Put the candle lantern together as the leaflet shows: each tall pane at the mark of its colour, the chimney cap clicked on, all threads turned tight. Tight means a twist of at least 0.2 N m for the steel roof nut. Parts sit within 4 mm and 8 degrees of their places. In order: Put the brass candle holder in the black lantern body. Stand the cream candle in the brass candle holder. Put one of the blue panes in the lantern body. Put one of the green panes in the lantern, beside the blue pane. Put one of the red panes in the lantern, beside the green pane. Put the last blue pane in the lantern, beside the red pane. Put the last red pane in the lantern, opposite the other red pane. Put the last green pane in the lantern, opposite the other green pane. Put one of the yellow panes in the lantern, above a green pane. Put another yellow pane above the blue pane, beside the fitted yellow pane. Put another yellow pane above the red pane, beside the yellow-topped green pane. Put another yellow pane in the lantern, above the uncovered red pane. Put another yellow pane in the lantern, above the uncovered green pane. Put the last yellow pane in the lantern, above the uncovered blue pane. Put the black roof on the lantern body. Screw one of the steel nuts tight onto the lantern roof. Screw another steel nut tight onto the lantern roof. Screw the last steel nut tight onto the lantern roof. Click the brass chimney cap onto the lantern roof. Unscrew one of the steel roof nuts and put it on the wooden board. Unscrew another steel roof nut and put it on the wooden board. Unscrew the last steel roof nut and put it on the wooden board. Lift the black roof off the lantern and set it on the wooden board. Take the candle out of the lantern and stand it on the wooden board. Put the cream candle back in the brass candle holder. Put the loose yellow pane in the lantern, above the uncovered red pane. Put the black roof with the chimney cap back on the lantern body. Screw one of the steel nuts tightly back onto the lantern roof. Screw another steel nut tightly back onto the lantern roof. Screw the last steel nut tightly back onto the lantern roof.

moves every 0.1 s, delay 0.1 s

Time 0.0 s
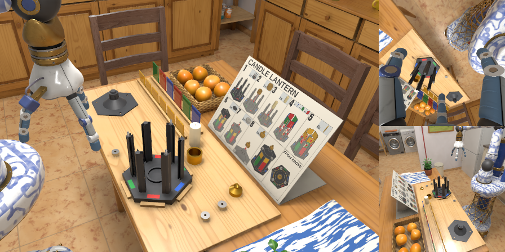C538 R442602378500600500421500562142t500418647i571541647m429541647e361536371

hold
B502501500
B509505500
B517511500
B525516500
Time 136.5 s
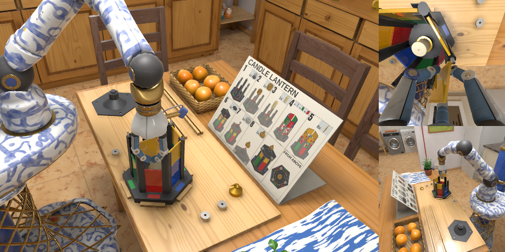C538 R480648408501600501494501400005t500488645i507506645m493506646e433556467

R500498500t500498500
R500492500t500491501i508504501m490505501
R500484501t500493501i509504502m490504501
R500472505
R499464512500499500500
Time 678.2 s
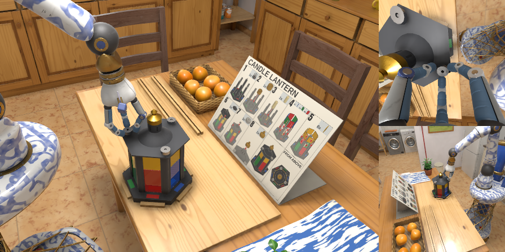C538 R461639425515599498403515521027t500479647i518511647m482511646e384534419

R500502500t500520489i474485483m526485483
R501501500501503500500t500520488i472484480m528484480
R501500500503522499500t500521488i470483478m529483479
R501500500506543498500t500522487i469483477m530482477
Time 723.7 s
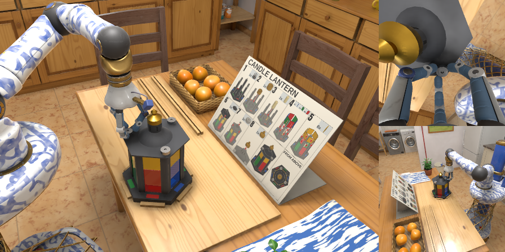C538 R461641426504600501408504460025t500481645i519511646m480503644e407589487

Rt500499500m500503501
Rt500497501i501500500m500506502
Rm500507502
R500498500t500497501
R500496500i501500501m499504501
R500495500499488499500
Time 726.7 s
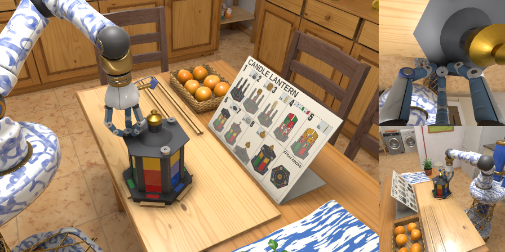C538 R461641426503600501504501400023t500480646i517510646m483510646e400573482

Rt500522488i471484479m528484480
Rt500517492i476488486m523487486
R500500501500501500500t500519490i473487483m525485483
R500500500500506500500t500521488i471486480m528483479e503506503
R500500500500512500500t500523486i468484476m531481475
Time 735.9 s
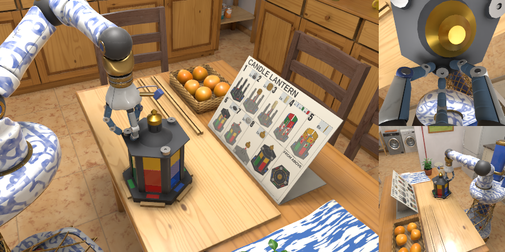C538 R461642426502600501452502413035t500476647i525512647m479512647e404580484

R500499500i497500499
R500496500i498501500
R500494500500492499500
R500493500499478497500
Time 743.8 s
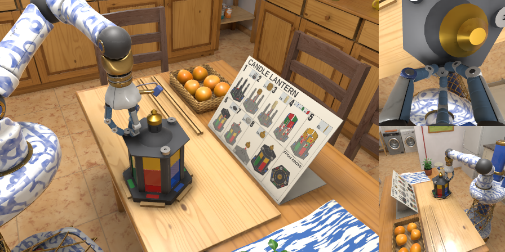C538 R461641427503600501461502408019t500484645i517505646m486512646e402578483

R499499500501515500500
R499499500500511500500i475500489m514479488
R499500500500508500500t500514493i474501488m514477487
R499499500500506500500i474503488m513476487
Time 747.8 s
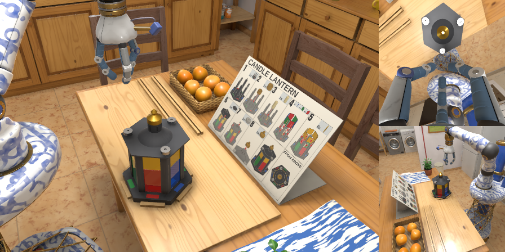C538 R461599427503600500445502417029t500477646i520511646m481512647e396559471

hold
hold
hold
hold
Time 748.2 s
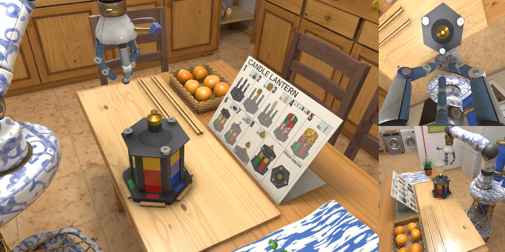C538 R461599426503600500445502417029t500477646i520511646m481512647e396559471

hold
hold
hold
hold
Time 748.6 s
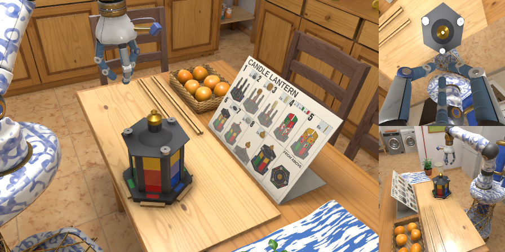C538 R461599427503600500445502417029t500477646i520511646m481512647e396559471

done
